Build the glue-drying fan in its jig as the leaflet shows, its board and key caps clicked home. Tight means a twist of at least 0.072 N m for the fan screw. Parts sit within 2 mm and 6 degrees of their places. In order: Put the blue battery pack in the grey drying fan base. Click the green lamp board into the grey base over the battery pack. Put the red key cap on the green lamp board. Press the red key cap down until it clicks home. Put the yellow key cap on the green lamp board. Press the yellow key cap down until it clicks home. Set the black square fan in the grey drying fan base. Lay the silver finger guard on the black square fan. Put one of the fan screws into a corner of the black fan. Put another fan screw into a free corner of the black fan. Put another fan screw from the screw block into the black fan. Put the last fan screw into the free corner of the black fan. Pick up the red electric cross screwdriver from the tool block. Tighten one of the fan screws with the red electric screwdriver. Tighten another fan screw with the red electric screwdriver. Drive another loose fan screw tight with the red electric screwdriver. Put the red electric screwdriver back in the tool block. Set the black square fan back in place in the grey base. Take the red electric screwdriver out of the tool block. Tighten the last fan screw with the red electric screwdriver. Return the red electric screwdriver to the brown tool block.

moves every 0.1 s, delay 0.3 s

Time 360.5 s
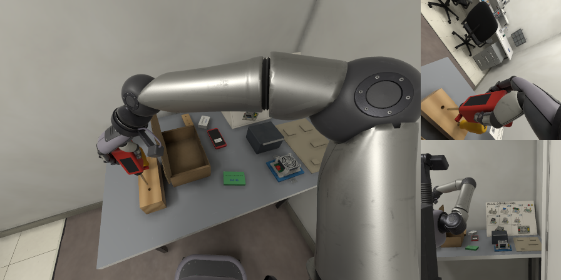C549 R450585305494599516404499470036t513510605i517559606m504559604r489559602e544528285 E502550

hold
hold
Rt500531492m500494498r501496499
hold
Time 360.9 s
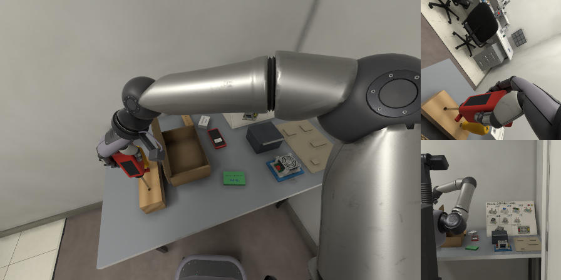C549 R451585303495599516404500470036t513510605i517559606m504559604r489559602e544527285 E502550

hold
R500503499
R500507499
R500515499
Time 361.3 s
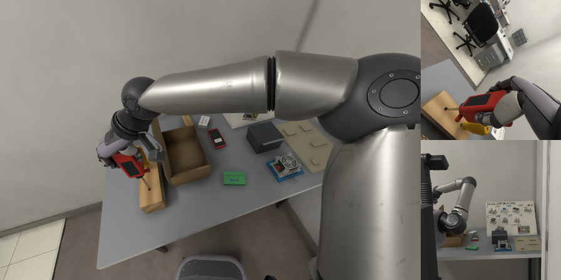C549 R451585303495599516404500470036t512510605i517559606m504559604r490559602e544527285 E502550

R500520499
R500525499
R500527499
R501534499500500499500t504531492r500496499
